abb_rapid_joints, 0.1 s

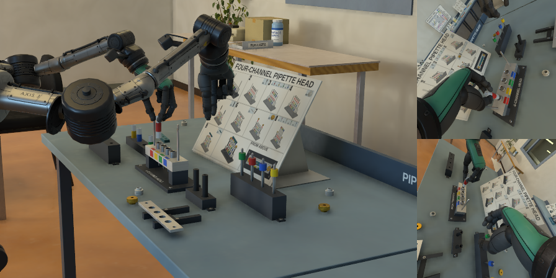R joints 83 41 -49 72 90 -85 -35, 612 -210 219, 1 1 -100, 49 87 1, 33, tips 15 23 124, 24 71 125, 6 71 125, -10 40 66, -22 39 60. L joints 77 33 -57 91 67 -73 6, 588 57 157, 1 0 -100, -73 69 -1, 8, tips 15 -35 124, 24 -55 125, 6 -60 125, -10 -41 63, -21 -39 57. Torso joints 230. Base. Camera -50 -1624 548, 41 88 -24, 91 -42 0
T_ROB_R: MoveAbsJ [83.1,41.1,-48.7,72.1,90.2,-84.7,-34.8], vmax, fine, tool0;
T_ROB_R: g_MoveTo 32.8;
T_ROB_R: Set_thumb [15.1,23.1,124.1];
T_ROB_R: Set_index [23.6,71.0,125.4];
T_ROB_R: Set_middle [6.0,70.8,125.3];
T_ROB_R: Set_ring [-9.9,40.3,66.2];
T_ROB_R: Set_little [-21.5,39.2,60.0];
T_ROB_L: MoveAbsJ [76.7,32.9,-56.9,91.0,67.3,-73.0,5.8], vmax, fine, tool0;
T_ROB_L: g_MoveTo 7.7;
T_ROB_L: Set_thumb [15.1,-34.9,124.0];
T_ROB_L: Set_index [24.2,-55.3,125.4];
T_ROB_L: Set_middle [5.8,-59.8,125.1];
T_ROB_L: Set_ring [-9.7,-40.9,62.9];
T_ROB_L: Set_little [-21.5,-39.5,56.9];
Set_torso [229.6];
Set_base [0.0,0.0,0.0];

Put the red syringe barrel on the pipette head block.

T_ROB_R: g_MoveTo 33.1;
T_ROB_R: Set_thumb [14.4,22.9,124.1];
T_ROB_R: Set_index [23.8,70.3,125.6];
T_ROB_R: Set_middle [6.0,71.0,125.4];
T_ROB_R: Set_ring [-10.7,40.4,66.2];
T_ROB_R: Set_little [-20.6,38.6,59.4];
T_ROB_L: MoveAbsJ [76.3,33.0,-57.0,90.9,67.1,-72.6,5.7], vmax, fine, tool0;
T_ROB_L: g_MoveTo 0.0;
T_ROB_L: Set_thumb [15.2,-36.8,123.3];
T_ROB_L: Set_index [23.4,-54.8,125.1];
T_ROB_L: Set_middle [5.8,-58.7,124.5];
T_ROB_L: Set_ring [-9.8,-41.1,62.9];
T_ROB_L: Set_little [-21.3,-39.4,56.8];
Set_base [0.1,0.0,0.0];
